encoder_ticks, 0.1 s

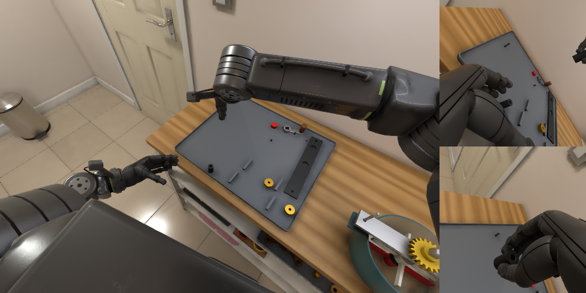R joints 96 -2 -93 93 60 -72 71, 465 187 225, 1 -1 -100, 87 50 0, 10, tips 13 26 104, 20 49 105, 5 49 105, -9 36 47, -18 35 43. L joints -44 13 36 129 103 -58 30, 300 270 125, 29 -96 -3, -89 -28 36, 81, tips 13 10 103, 18 -89 104, 3 -90 105, -11 -90 102, -24 -88 86. Torso joints 778. Base. Camera 120 41 588, 53 24 -81, 41 -91 1
3136,2030,993,3101,2735,1229,2850,10,13,26,104,20,49,105,5,49,105,-9,36,47,-18,35,43,1549,2194,2462,3514,3222,1385,2394,81,13,10,103,18,-89,104,3,-90,105,-11,-90,102,-24,-88,86,778,0,0,2048

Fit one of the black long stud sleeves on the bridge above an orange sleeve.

3136,2033,993,3108,2734,1228,2854,0,14,36,101,19,45,104,5,45,103,-9,36,47,-18,34,44,1547,2192,2462,3517,3221,1385,2393,81,13,10,103,18,-89,104,3,-90,105,-11,-90,102,-24,-88,86,778,-11,-38,2026
